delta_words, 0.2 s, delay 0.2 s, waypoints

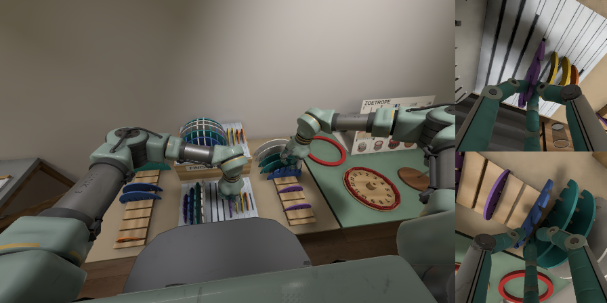R 284 558 412, 0 100 0, -12 0 99, 18, tips 0 -17 147, 15 9 147, -15 8 147. L 10 596 269, -2 100 -5, 50 5 87, 0, tips 0 7 144, 8 -7 145, -6 0 143. Base. Camera 683, 0 76 66, 100 0 0

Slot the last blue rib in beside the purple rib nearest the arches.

R down 10 tipaway 0 close 1t500500500i499500500m501500499 L left 2 down 4 away 2 tipnear 2 cw 2 tipright 2 open 40t500473478i464523463m534517465 B500500500
